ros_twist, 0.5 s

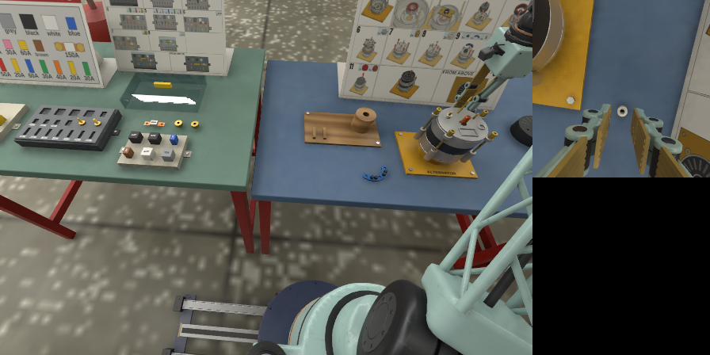R 729 -416 865, -1 1 -100, 100 0 -1, 29. Base. Camera 49 215 1443, 53 3 -85, 7 -100 0

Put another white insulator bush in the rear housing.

twist: {linear: {x: 0.002, y: -0.001, z: -0.016}, angular: {x: 0.00, y: 0.00, z: 0.00}}
gripper: {position: 0.029}
cmd_vel: {linear: {x: 0.000, y: 0.000}, angular: {z: 0.000}}
